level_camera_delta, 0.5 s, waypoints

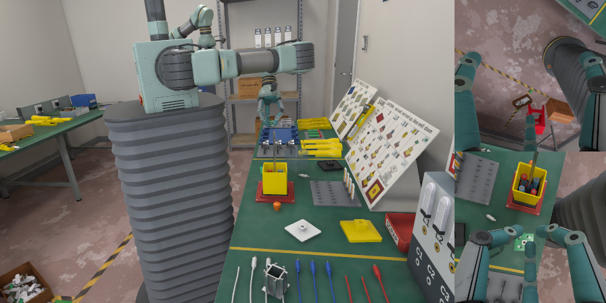R 143 306 1050, -8 86 -50, -91 14 39, 21, tips 0 -20 145, 15 9 145, -15 9 145. L -102 100 1494, 0 100 0, 76 0 -66, 142, tips 0 82 147, 71 -41 147, -71 -41 147. Base. Camera 532, -3 37 93, 100 8 0

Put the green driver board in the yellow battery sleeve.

R501586555486578452505t500499501i503502501m497502501 L500500500500500500500 B500500500
